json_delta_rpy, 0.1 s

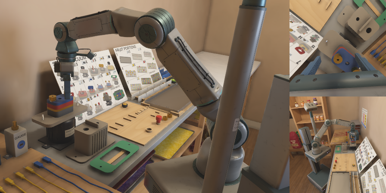R 495 409 196, 0 0 -100, -98 19 0, 98. Base. Camera -482 594 563, 82 -44 -35, -44 -89 9

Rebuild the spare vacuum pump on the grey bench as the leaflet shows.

{"arm": {"position": {"x": -1.9, "y": -2.0, "z": 8.0}, "rotation": {"roll": 0.0, "pitch": 0.1, "yaw": 0.5}}}
